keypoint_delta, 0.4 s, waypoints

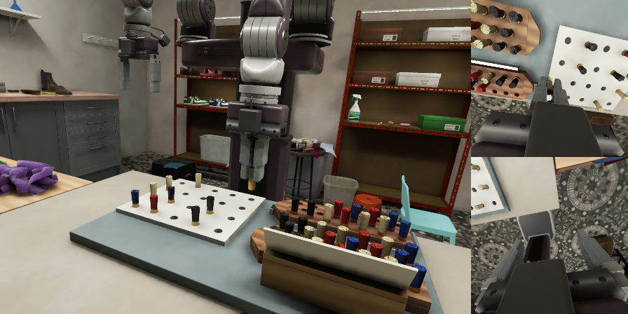R -262 22 779, 0 100 0, -91 0 42, 94. L 40 151 474, -1 100 0, -91 -1 41, 13. Base. Camera 270, 2 25 97, 100 -6 0

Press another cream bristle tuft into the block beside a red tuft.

R500500501499500499499500499 L606504510514501494489500505 B500500500
